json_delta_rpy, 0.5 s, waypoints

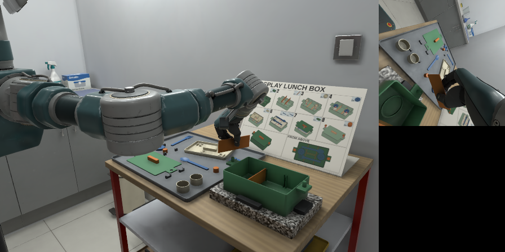R 483 -470 137, 46 -9 -88, 11 99 -4, 0, tips 15 40 124, 23 58 124, 7 52 126, -10 43 56, -22 42 51. Base. Camera -190 -855 434, 73 61 -30, 63 -78 -4

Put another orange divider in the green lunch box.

{"arm": {"position": {"x": -55.6, "y": -154.1, "z": -6.9}, "rotation": {"roll": -1.9, "pitch": 1.2, "yaw": 1.3}, "thumb": {"thumb_x": -1.7, "thumb_y": 7.8, "thumb_z": -2.6}, "index": {"index_x": 0.1, "index_y": -1.6, "index_z": -0.6}, "middle": {"middle_x": -1.0, "middle_y": -6.1, "middle_z": -3.2}, "ring": {"ring_x": -0.1, "ring_y": 0.2, "ring_z": -0.1}, "little": {"little_x": 0.6, "little_y": -0.5, "little_z": 0.5}}}
